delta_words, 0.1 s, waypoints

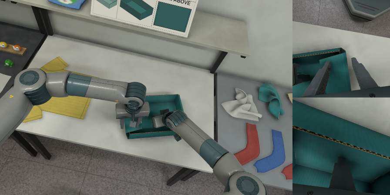R 192 966 490, -17 86 48, -94 1 -35, 0. L 52 875 395, 0 100 0, -99 0 -14, 56. Base. Camera 1745, 12 84 53, 99 -14 0

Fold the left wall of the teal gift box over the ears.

R left 1 down 4 near 1 tipaway 0 L right 7 down 23 away 1 tipaway 0 open 1 B500500500
